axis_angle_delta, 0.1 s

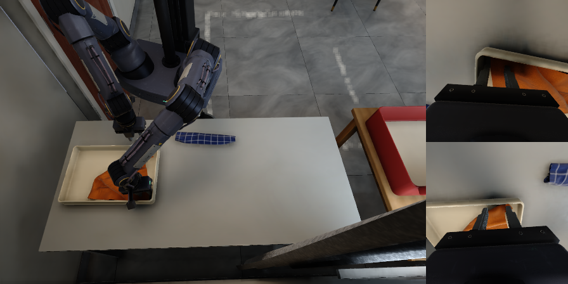R 396 17 108, 0 0 -100, -35 94 0, 40. L 581 123 22, -5 10 -99, 40 -91 -11, 32. Base. Camera 780 466 986, -46 -14 -88, -31 95 1

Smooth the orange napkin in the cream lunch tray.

right position: 0.0 0.0 0.0
left position: -0.2 0.0 -0.4; rotation: 0.35 0.92 -0.16 0.2; gripper: 3.3
base: 0.0 0.0 0.0
